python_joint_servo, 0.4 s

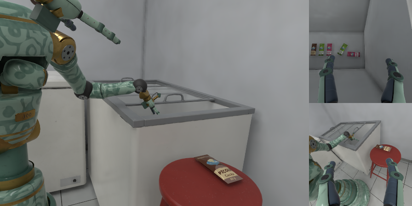R joints 57 37 -12 115 110 -88 83, 352 -82 1169, 4 91 -41, 97 -14 -20, 83, tips 0 -50 96, 0 49 97. L joints -17 44 34 102 33 -71 118, 302 512 850, 42 37 -83, 66 -75 0, 83, tips 0 50 96, 0 -49 97. Torso joints 379. Camera 569 -399 1142, -29 93 -24, 95 31 6
right.servo_j([1.003, 0.654, -0.209, 2.007, 1.925, -1.535, 1.452])
right.gripper.move(0.083)
right.move_thumb(0.000, -0.050, 0.096)
right.move_index(0.000, 0.049, 0.097)
left.servo_j([-0.300, 0.763, 0.588, 1.783, 0.585, -1.233, 2.053])
left.gripper.move(0.083)
left.move_thumb(0.000, 0.050, 0.096)
left.move_index(0.000, -0.049, 0.097)
torso.move(0.379)

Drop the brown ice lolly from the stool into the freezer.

right.servo_j([1.006, 0.654, -0.209, 2.006, 1.926, -1.535, 1.453])
left.servo_j([-0.286, 0.863, 0.666, 1.885, 0.709, -1.382, 2.022])
left.move_thumb(0.000, 0.051, 0.097)
